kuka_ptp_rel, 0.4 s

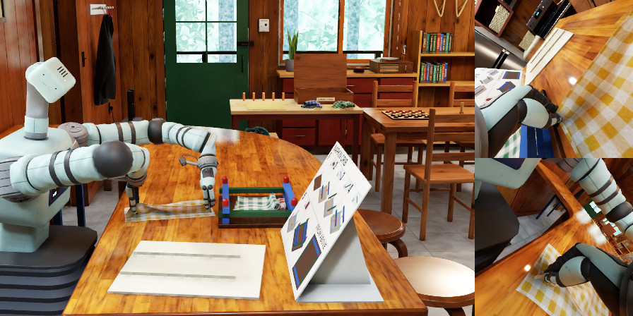R joints 106 49 -87 127 112 -44 8, 331 33 1031, 0 0 -100, -17 99 0, 0, tips 12 36 105, 18 41 105, 4 38 105. L joints 85 53 -67 92 121 -66 -12, 557 69 1030, 8 1 -100, -16 99 0, 0, tips 12 -39 104, 18 -42 105, 4 -34 102. Torso joints 263. Base. Camera 695 -1695 1626, -3 97 -24, 100 3 0

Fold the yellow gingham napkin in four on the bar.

R: PTP_REL {A1 -0.69, A2 0.43, A3 -0.25, A4 0.32, A5 -0.67, A6 0.18, A7 -0.30}
L: PTP_REL {A1 -0.20, A2 -0.56, A3 -0.19, A4 -0.26, A5 -0.59, A6 0.40, A7 0.04}
